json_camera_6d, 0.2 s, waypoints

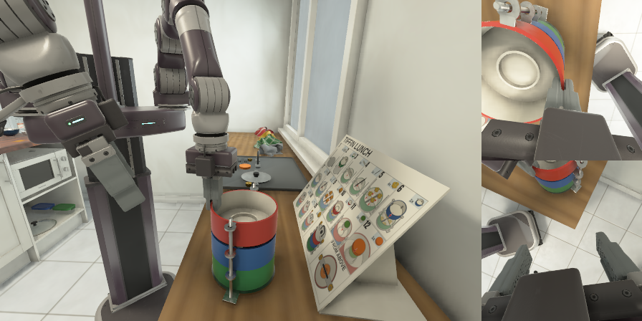R -171 35 318, 29 83 47, 54 26 -80, 94. L -59 92 466, 0 95 30, -97 -8 23, 4. Base. Camera 1250, 1 -95 -30
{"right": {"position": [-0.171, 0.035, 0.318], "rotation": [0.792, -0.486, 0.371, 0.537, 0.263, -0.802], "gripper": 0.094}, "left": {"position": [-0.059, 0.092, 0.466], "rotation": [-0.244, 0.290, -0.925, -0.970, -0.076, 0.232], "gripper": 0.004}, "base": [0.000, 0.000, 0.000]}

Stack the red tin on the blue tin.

{"right": {"position": [-0.171, 0.035, 0.318], "rotation": [0.792, -0.486, 0.371, 0.537, 0.263, -0.802], "gripper": 0.094}, "left": {"position": [-0.059, 0.097, 0.469], "rotation": [-0.244, 0.291, -0.925, -0.970, -0.073, 0.233], "gripper": 0.000}, "base": [0.000, 0.000, 0.000]}
